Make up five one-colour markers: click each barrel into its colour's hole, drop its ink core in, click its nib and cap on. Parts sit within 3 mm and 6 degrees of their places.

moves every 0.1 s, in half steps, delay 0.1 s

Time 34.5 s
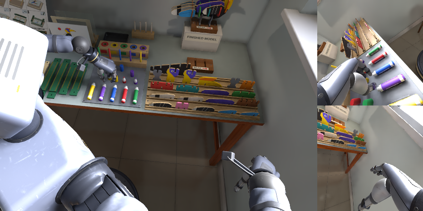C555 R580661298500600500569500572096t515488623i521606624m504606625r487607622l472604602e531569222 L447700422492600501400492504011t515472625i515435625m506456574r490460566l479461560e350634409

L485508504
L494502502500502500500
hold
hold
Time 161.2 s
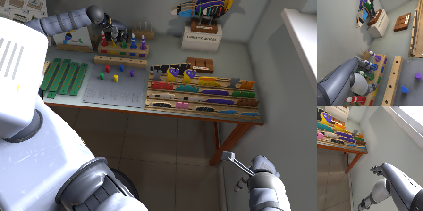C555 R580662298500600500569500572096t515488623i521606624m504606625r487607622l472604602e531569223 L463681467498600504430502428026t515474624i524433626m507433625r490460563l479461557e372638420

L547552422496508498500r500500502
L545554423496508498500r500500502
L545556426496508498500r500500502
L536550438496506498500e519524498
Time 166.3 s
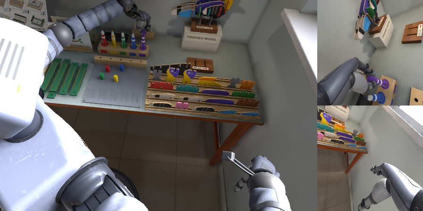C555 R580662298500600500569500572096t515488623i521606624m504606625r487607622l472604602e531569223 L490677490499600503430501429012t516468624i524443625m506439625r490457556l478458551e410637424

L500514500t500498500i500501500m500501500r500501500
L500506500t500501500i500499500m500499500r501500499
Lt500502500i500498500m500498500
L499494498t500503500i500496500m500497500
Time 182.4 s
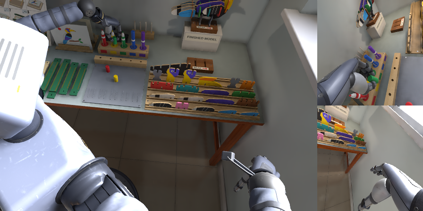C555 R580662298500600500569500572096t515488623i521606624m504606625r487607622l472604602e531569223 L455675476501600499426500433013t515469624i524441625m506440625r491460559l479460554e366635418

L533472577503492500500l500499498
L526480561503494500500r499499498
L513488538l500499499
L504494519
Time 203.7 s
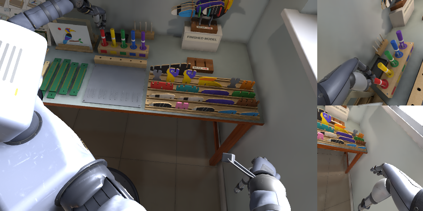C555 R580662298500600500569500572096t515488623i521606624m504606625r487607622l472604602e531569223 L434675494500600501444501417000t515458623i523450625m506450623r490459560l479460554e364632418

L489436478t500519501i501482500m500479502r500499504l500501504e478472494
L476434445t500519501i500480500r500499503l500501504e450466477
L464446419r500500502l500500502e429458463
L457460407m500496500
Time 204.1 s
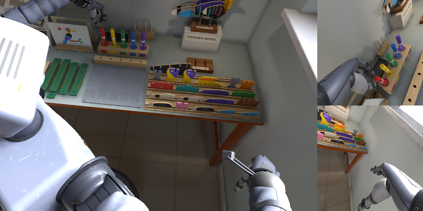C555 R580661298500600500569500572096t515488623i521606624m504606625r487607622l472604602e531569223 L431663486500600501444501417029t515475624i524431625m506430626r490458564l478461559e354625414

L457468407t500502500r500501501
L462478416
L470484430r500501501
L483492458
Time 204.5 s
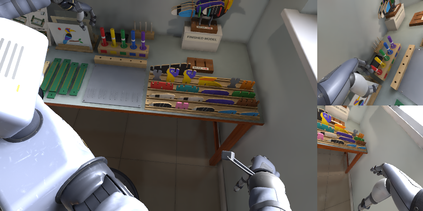C555 R580661298500600500569500572096t515488623i521606624m504606625r487607622l472604602e531569223 L423657470500600501444501417035t515478624i524428625m506428626r490459565l478461559e343616405

hold
hold
hold
L500498500
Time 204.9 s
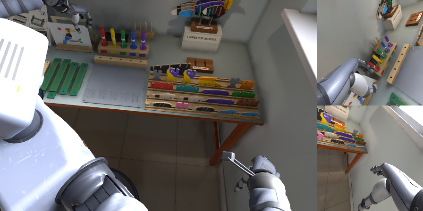C555 R580662298500600500569500572096t515488623i521606624m504606625r487607622l472604602e531569223 L421656465500600500444500417035t515478624i524428625m506428625r490460566l478461559e339612401

hold
L500496497
hold
L500498500
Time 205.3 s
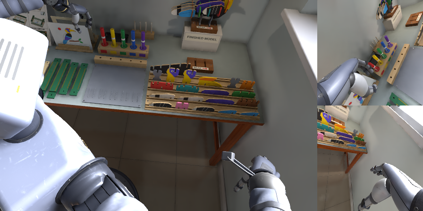C555 R580661298500600500569500572096t515488623i521606624m504606625r487607622l472604602e531569223 L421656464500600500444500417035t515478624i524428625m506428625r490460566l478461559e339612401

hold
hold
hold
hold
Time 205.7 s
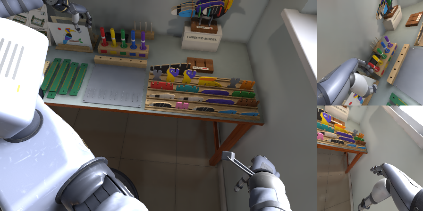C555 R580661298500600500569500572096t515488623i521606624m504606625r487607622l472604602e531569223 L421656464500600500444500417035t515478624i524428625m506428625r490460566l478461559e339612401

hold
hold
hold
hold
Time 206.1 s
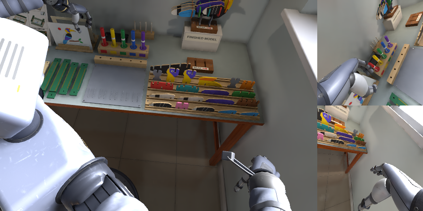C555 R580662298500600500569500572096t515488623i521606624m504606625r487607622l472604602e531569223 L421656464500600500444500417035t515478624i524428625m506428625r490460566l478461559e339612401

done
